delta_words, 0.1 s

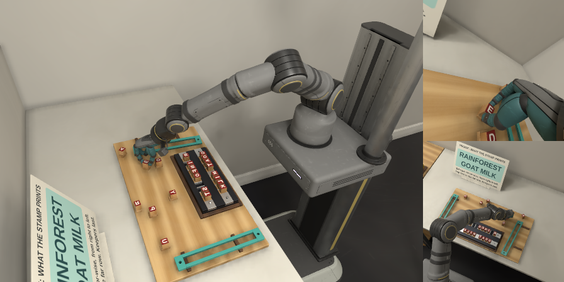R -175 714 757, -1 100 0, -94 0 33, 6, tips 13 25 104, 13 51 105, 6 37 58. Base. Camera 754, 3 63 77, 100 -5 0

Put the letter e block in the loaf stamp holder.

R up 1 close 6t501514496i502488496m500500497 B500500500
